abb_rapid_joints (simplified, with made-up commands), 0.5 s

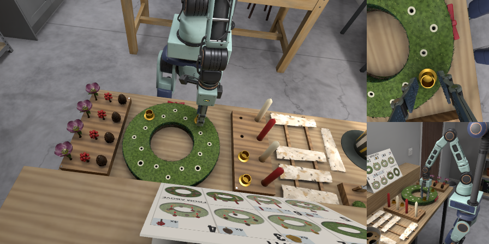R joints -16 22 -5 134 5 24 94, 364 67 43, 0 0 -100, -100 -4 0, 46. Torso joints 425. Base. Camera 853 7 716, -56 0 -83, -11 99 7
MoveAbsJ [-15.6,22.1,-4.8,134.0,4.8,24.0,94.4], v10, fine, tool0;
g_MoveTo 45.9;
Set_torso [425.2];
Set_base [0.0,0.0,0.0];

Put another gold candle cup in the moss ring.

MoveAbsJ [-22.8,22.6,-5.5,122.9,3.7,34.7,103.0], v200, fine, tool0;
g_MoveTo 46.5;
